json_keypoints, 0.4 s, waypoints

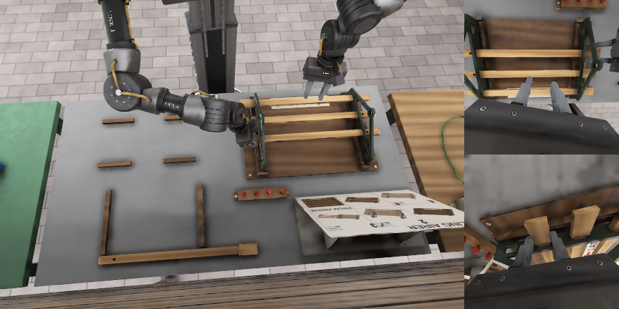R 472 32 73, 7 42 -91, -99 16 0, 35. L 432 227 224, 19 -8 -98, -37 -93 0, 36. Base. Camera 828 -149 920, -35 10 -93, 23 97 2
{"right": {"points": [464.2, -17.9, 181.9, 499.3, 27.6, 72.9, 444.8, 36.3, 73.0]}, "left": {"points": [409.2, 236.3, 341.5, 421.6, 200.8, 224.2, 442.5, 252.7, 224.0]}, "base": [0.0, 0.0, 0.000]}

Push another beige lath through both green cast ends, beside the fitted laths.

{"right": {"points": [465.0, -14.9, 181.8, 506.6, 29.2, 72.8, 439.3, 40.2, 72.9]}, "left": {"points": [409.0, 235.5, 341.8, 421.4, 200.0, 224.4, 442.3, 251.9, 224.3]}}
